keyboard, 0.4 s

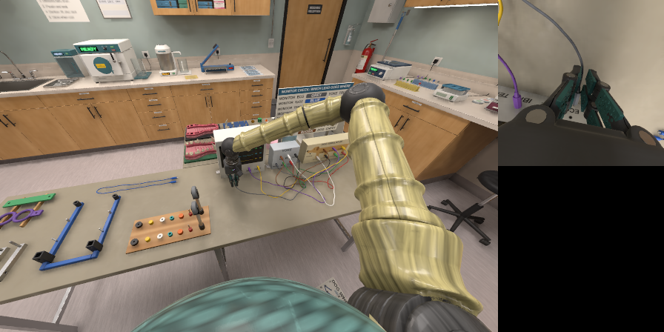R -81 654 607, -1 100 5, -97 0 -25, 11. Base. Head -16 42. Camera 1515, 0 67 74, 100 0 0

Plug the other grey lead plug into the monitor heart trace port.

> a9 r1 w23 x11
